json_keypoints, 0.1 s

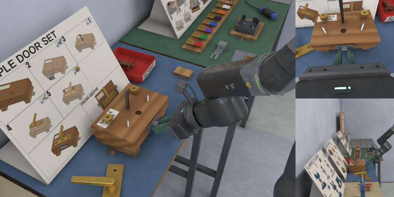R 486 118 49, 55 51 -67, 68 -73 1, 15. Base. Camera -51 343 688, 69 -25 -68, -34 -94 0
{"arm": {"points": [420.4, 57.0, 128.8, 474.0, 130.6, 48.7, 497.9, 104.9, 48.9]}, "base": [0.0, 0.0, 0.000]}

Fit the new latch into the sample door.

{"arm": {"points": [420.8, 57.0, 128.4, 469.3, 136.3, 48.4, 503.5, 99.8, 48.6]}, "base": [0.0, -0.1, 0.000]}
